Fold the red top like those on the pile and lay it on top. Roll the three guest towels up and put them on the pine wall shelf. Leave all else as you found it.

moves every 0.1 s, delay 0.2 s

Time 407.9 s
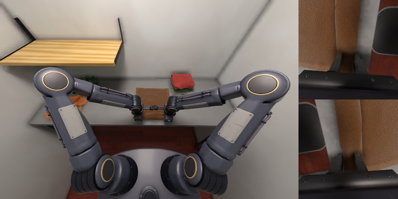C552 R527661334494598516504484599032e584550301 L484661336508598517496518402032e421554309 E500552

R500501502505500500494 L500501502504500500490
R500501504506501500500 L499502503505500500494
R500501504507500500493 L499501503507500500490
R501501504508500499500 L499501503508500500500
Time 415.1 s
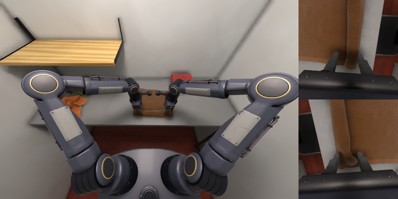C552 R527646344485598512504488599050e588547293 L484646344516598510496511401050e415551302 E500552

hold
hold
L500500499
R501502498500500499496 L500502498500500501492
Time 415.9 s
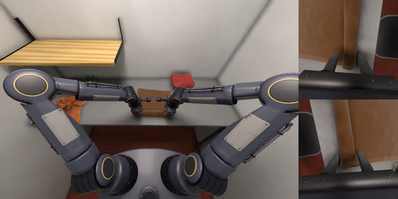C552 R528649341486597520504481598049e587546293 L484649342516597520496521402050e418549302 E500552

R503518498499501496500 L500518498500499504500
R501514498 L499514499
R500510499500500498500 L499510499
R500507499500500499493 L500506499501500501494
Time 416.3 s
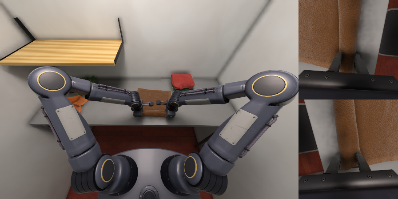C552 R530659340493598518504483598042e584549299 L484659341509598520496520402034e423552308 E500552

R500503500501500499500 L500504500
R500501501503500500490 L500502500502500500490
R500501503505500500500 L500501501504500500500
R500501503507500500490 L500501501505500500494
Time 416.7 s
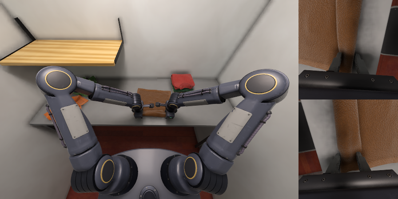C552 R531661341494598518504482598039e583549300 L484661342508597521495521402029e424552309 E500552

R501501504508500499500 L500501502506500500500e503498500
R500500504509500499490 L499501502507500499494
R500500505510500499500 L499501503508500500500
R500501503509500500492 L499501503508500500492
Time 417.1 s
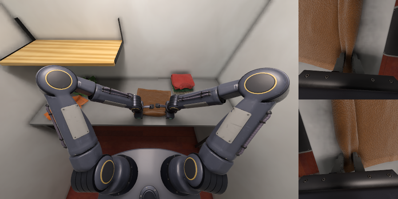C552 R531661342494596528504472596018e580547300 L484660343508595529496529404016e426550308 E500552

R501501503509500500492 L499501503509500500492
R501501503509500500494 L499501503509500499494
R500501502507500500494 L500501502506500500494
R500501500502500500494 L500501500502499500494
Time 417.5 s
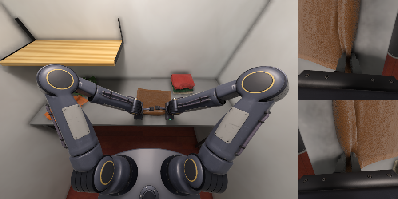C552 R531660344495591540504460591012e578546300 L484660344509591540495540409011e428549307 E500552

R501499496497500500500 L499500496498499500500
R501496492493500500500 L498497492493500500500
R501492485488500501500e506494487 L498493486487500500500
R500488480484500502500 L499490482483500500500
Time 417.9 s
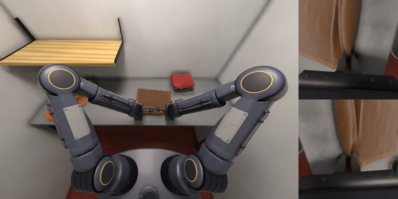C552 R531660343495591541504459591011e578545298 L484660343509591541496542409010e428548306 E500552

R499488481484500502500 L500490483483500500500
R499491485486500502500 L500492487486501499500
R500493488487500502500 L500493489488500499500
R500493488487500501500 L499493490488500500500
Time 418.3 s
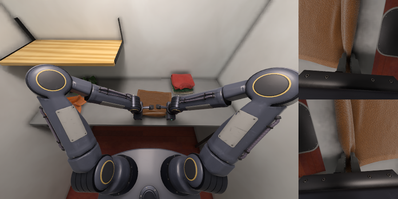C552 R531656336492598520504480598011e582544293 L484656337509598519496519402009e423548304 E500552

R500494490488500501500 L500494491488500500500
R499496492489500501500 L500496493488500500500
R500497493489500501500 L500497494489500500500
R500497495488500502500 L500497496488500500500
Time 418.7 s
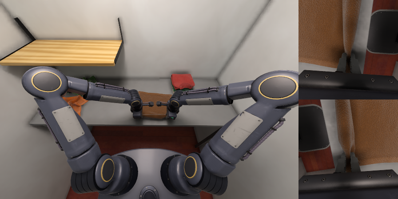C552 R531654332490599504505496600011e585546294 L484654333510599502496503400009e420551305 E500552

R500498498485500502500 L500498498485500499500
R500499501482500502500 L499500502483500499500
R500500504484500501500 L499501504484500500500
R500501504487500501500 L500500504486500500500
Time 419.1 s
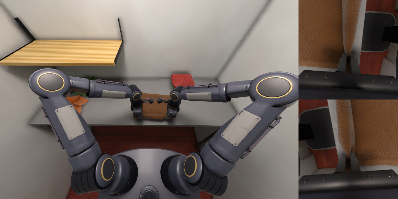C552 R530653331488598487504514599010e588552300 L484653333511598485495486401009e418557311 E500552

R500501504489500501500 L500500504488500500500
R500500504489500501500 L500500504489500500500
R500500505489500501500 L500501505489499501500
R500501505489500501500 L500500506489499500500
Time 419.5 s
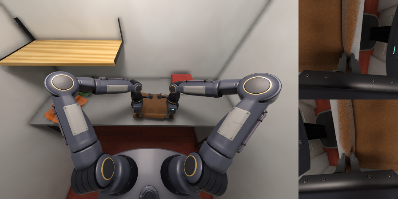C552 R530653334486593467504534594010e588558307 L484654335511593465495465406009e419565317 E500552

R500501506489500501500 L499500506489500500500
R500501506489500501500 L499501506489500500500
R500501508486500501500 L500501509486500500500
R500502511483501501500 L500502512483500500500
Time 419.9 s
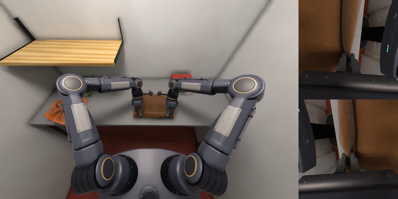C552 R530654336485588454504547588010e586565313 L484654337511588453496453412009e421571322 E500552

R500503512483501501500 L500502512484500500500
R500503510486500501500 L500502511486500501500
R500502508489500501500 L499502509488500501500
R500503507491500500500 L500503507490500501500
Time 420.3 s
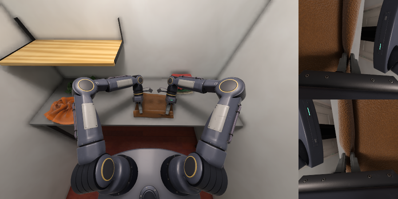C552 R531655341483574435503567575010e582577322 L484655343511574434496434425009e427582328 E500552

R500504507492500500500 L500504506492500500500
R500504505493500500500 L499504506494500500500
R500502503 L499502503
hold
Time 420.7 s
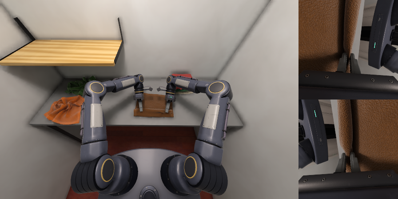C552 R531656344483566427503575566010e578584326 L484656346511566425497425434009e432590332 E500552

hold
hold
R500500495
R500499492501500500500
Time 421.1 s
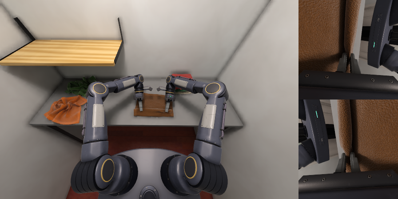C552 R531657344483565426503575566010e578585327 L484657346511565425497425434009e433591332 E500552

R500499491 L500499498501500500500
R500499493501500500510 L500499497502500500510
R500499494501499500500 L499499497501500500505
R500499496502500500516 L499499497501500500518
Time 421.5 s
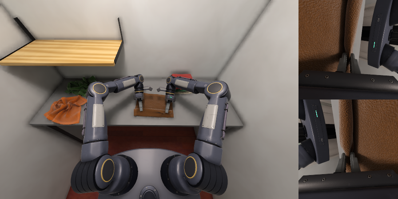C552 R531657342483566427503575566010e580583326 L484657346511566426497426433009e432590332 E500552

R500498497 L500498497
R500498498501500500517 L500497498501500500519
R500498499502500500500 L500498499502500500500
R500498500502500500500 L500499500503500500500
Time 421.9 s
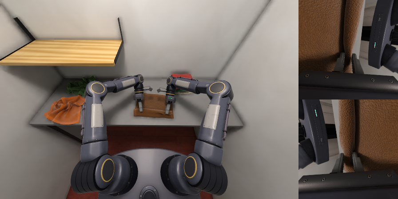C552 R531656341483567428503573568032e580581325 L484656345511567427497426432024e431589331 E500552

R500498502503500500500 L500498502503500500500
R499499504504500500500 L499498504503500500500
R499498506505500500500 L500498506505500500500
R500497507506500499503 L500498507506500500503
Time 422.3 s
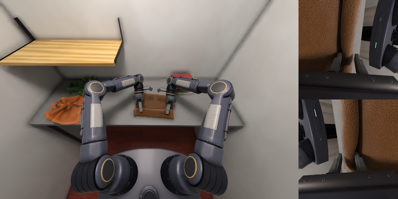C552 R531656342483570430503571570032e581580324 L484656346511570429497429430032e431587331 E500552

R500495508509500499500e503492495 L500495507509500499500
R500492507513500499506 L500492507513500499506
R500489505516500500500 L500489505517500499500
R500487503519500499503 L500487503519500499503
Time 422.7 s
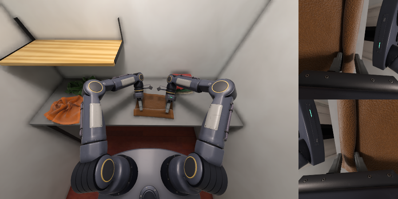C552 R531654345483578440504561579038e582576321 L484654349511578439496439421038e430582329 E500552

R500488500517500499500 L499488501517500499500
R500490498514500499500 L499490498514500499500e487480486
R500491497513500500500 L500491497513500500500e488483487
R499491496512500500503 L500491496512500500503e490482486
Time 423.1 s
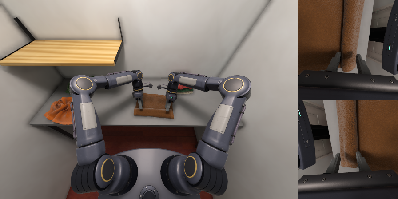C552 R531650346484590460504541591041e585565314 L484650351512590459495459409041e424571322 E500552

R500492495512500500500 L500492496512500499500
R500494495512500499500 L499493495512500499500
R500494495512500499500 L500494494512500499500
R500494495513500499500 L500495494512500499500
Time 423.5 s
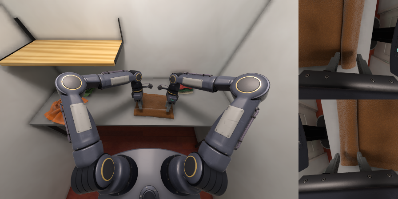C552 R531647345485595474504527596044e587557306 L484647349513595473495474404044e420563316 E500552

R500496495515500500500 L500496493515499499500
R500498495517500500504 L500498492517499499504
R500499494518500500500 L500499490518500498500
R500499494517500501506 L499499489517500498506
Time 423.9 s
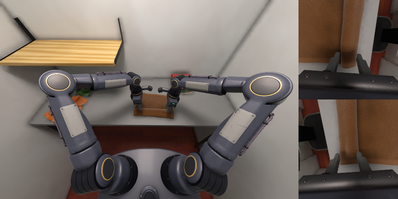C552 R531646343485599497504504600044e587549296 L484646347514599495496496400044e418555308 E500552

R500499495516500502500 L499499488516500497500
R500500496514500502500 L500499488513501497500
R500500498508500501500 L500499491508501498500
hold
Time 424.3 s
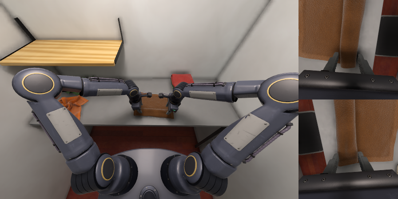C552 R531645341484597517505484599050e586542287 L484646343517597515496516401050e417547298 E500552

R500499500
hold
L500500499
hold
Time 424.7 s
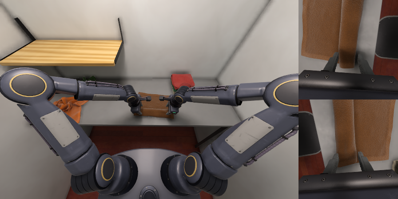C552 R531646341483596521505479598050e586542286 L484645342518596520495521402050e417545297 E500552

hold
hold
R499510501498501497497 L500510501498500503497
R497520503497502494496 L501521503497500506500
R496524504496502494500e491514530 L502525504497500507500
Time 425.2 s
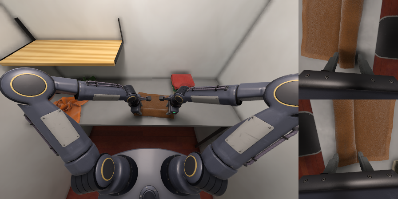C552 R530648342486597519505481598049e586542288 L484648342516597518495519402050e418546299 E500552

R498519503498502495500e493512523 L501520502498500505500
R500516500499501496500e494509517 L500516500499500504500
R499514499 L500514499
R500511499500500499500 L500511499
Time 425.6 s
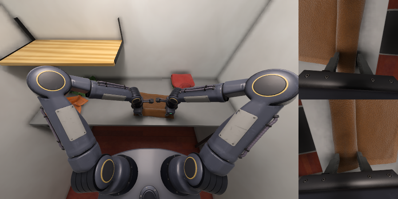C552 R530655343493598517506484598046e582547298 L485656343509598515494516401047e423550306 E500552

R500508499500500499492 L500508499501499501491
R500504500501500499500 L500504499502499501500
R501503500503500499490 L500502500503500500491
R501500502506501500500 L499500502506500499500
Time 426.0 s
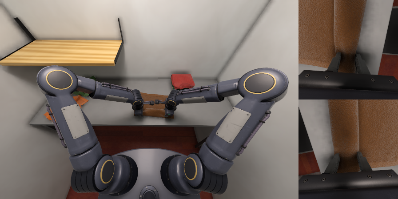C552 R529659343494598517506483598046e581548301 L485659343508598517494517402032e426551308 E500552

R500499503509500500490 L499500503508500500492
R500499504510500499490 L499500504509500500500
R500500504510500499490 L500500504509500500492
R500500505508500499490 L499500504509500499500
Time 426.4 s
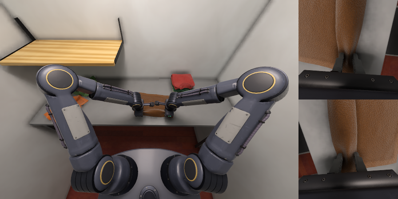C552 R529659345495596529506471596022e578546299 L485659345509596528494528404017e428549307 E500552

R500500504507500500490 L499501504507500499492
R500500504505500500491 L499501504505500500492
R500500503503500500492 L499502504503500500494
R501501502501500499492 L499502502502500500494
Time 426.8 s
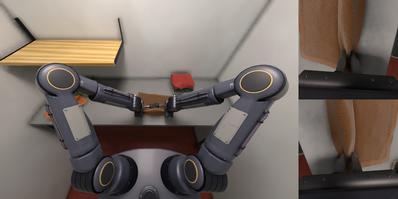C552 R529659346495593537506464593015e575544299 L485659347510593535494536407012e430547306 E500552

R501500500500500499493 L498501500500500500495
R501498496498500500493 L498499496497500501495
R501496490494501501493 L498497491494499501495
R501493482489500501500 L498494484489499501500
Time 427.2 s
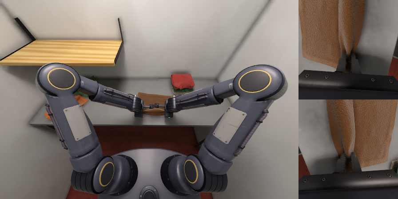C552 R529659346495593536505464593014e575544299 L485659346510593535494536407011e430547305 E500552

R500491476485500502500 L498491478485500500500
R500491478485500502500 L499491480485501499500
R500493482487500502500 L500493484486500500500
R500494485488500501500 L500494486487500500500
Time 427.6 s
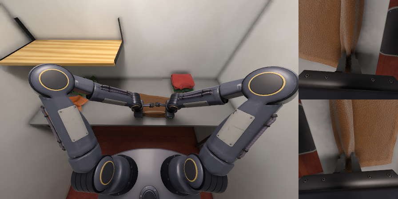C552 R530656338493598520506481598013e580544295 L485656339510598519494519402010e425547304 E500552

R500494485487500501500 L499494486487500500500
R499495486485499502500 L499494487485500500500
R500495487481500503500 L500494489482500500500
R500497494480500503500 L500497495480500500500
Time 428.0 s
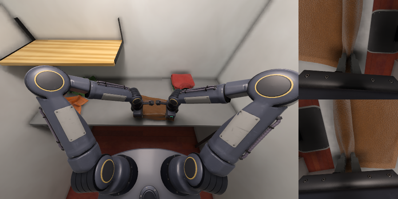C552 R530653332490599498506502600013e584546295 L485653334510599497494497400010e422550305 E500552

R500499500480500502500 L499499500480500500500
R500501504480500502500 L499500505480500500500e499530526
R500501506479500502500 L500500507479500500500
R500501509479501502500 L500502510479499500500
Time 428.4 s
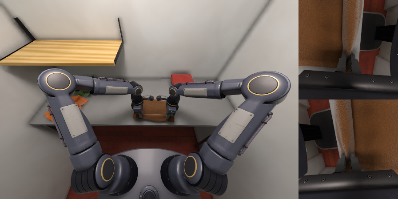C552 R529653332486594470506531595012e586554304 L485653334510595469494470405010e420559313 E500552

R500501510480501502500 L499502511480499501500
R500501511481501502500 L499502512480500501500
R501502510483500502500 L499501511482500501500
R501502509485500501500 L500502510485500501500
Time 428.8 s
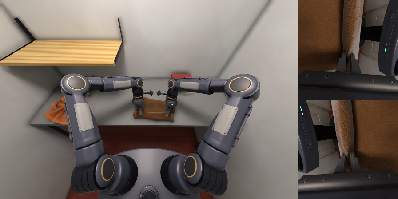C552 R529654337483582445505556583011e585567315 L485654339510582443495444418010e424573323 E500552

R500502508486500501500 L500502508487500501500
R500502507488500501500 L499502507488500501500
R500503505490500501500 L499503506490500500500
R500503504493500500500 L500504505492500500500
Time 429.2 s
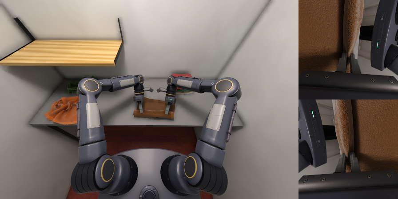C552 R529655340481570431504571571011e581577323 L485655343510570429495429429009e430583329 E500552

R500504503494500500500 L500504504494500501500
R500502502
hold
hold
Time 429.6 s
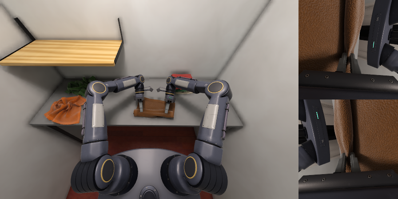C552 R529656342481565426504576565011e579583326 L485656345509565424496424435009e434589332 E500552

L499500499
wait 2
R500499498501500500510 L499499500
R500498497502500500517 L499499501501500500500
R501498497502500499500 L500500501
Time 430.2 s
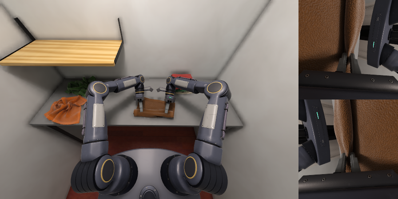C552 R529656342481565427504575566011e579582326 L485656345509565425496425434009e434589332 E500552

R501498498502500499518 L500500501501500500510
R499498499503500500500 L500499499501500500505
R499498500503500500500 L500498498502500500519
R500499502503500500500 L500498497
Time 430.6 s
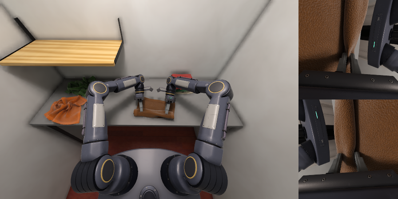C552 R530656341481568429505573568033e579580324 L485656345509566426496426433016e434589332 E500552

R500499505503500500500 L500498498501500500516
R500498506505500500500 L500498499502500500500
R499497507506499499503 L500498500503500499500
R500495507509499499500 L499498501503500499500
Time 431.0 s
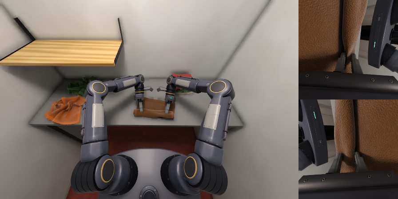C552 R530655343481571432505569572033e580579324 L485656345509568427496427432033e433587331 E500552

R499492507513500499506 L499499504503500500500
R500489505517501499500 L500498506505500500500
R500487504519500499500 L501497507506500500503
R500487501517500499500 L500496505507500499500
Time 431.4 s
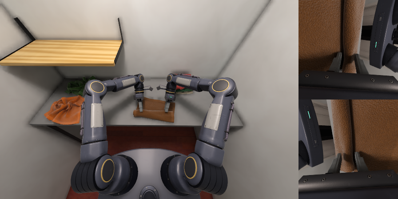C552 R529653346483582445505556583039e581571320 L485655347510571430496431428034e432585330 E500552

R500488498514500499500 L500496504507500499500
R500490496512500500500 L499496503507500500500
R500490496513500500504e507483481 L500495503507500500503
R500491496513500499500e506484481 L500494502508500499500
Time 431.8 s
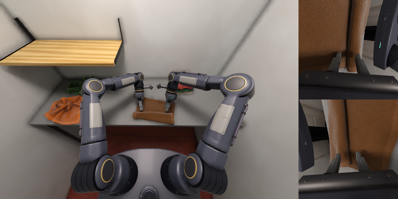C552 R530649346484591462506539592039e583561311 L485654349510577437495437423037e431581329 E500552

R500492495512500499500 L500493502510500499500
R499493495512500499500 L500492502511500499500
R500494494512500499500 L500492501511500499500
R499495495511500500500 L499492499511500499500
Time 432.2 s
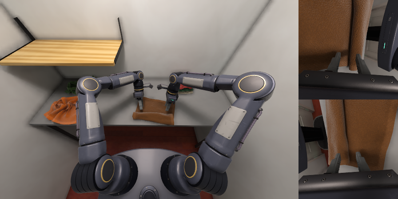C552 R530645345485596479506522597043e585553303 L485652350511584447494447415040e428575326 E500552

R500497495510500500500 L499491498511500500503
R500499496509500500500 L500490497512500500500
R500500496509500500504 L500489497512500499504
R500499496509500500500 L500490495512500499500
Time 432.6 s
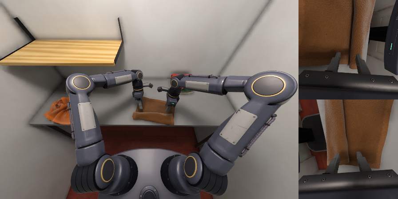C552 R530644343485599494506507600043e586548296 L485648350511591460494461408040e425567321 E500552

R500499496509500500500 L500492495512500499500
R500499496509500500500 L500493494512500499500e490484484
R500500496509500500500 L500494494513499499500
R500500495510500501500 L499496493515500499500
